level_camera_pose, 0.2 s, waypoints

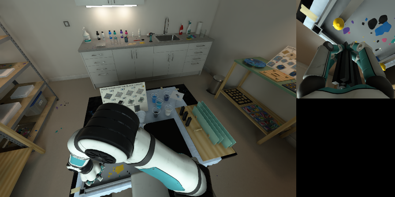R -304 799 168, 1 100 0, 100 -1 5, 20, tips 0 -19 145, 17 -6 145, 10 14 144, -10 14 145, -16 -5 145. Base. Camera 914, 0 70 72, 100 0 0
R424700292501600500600499505020t500500500i500500500m500500500r500500500l500500500 B500500500

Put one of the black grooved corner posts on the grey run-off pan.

R413700282500600500599500515005t500526482i469509476m491475482r512472479l529507478
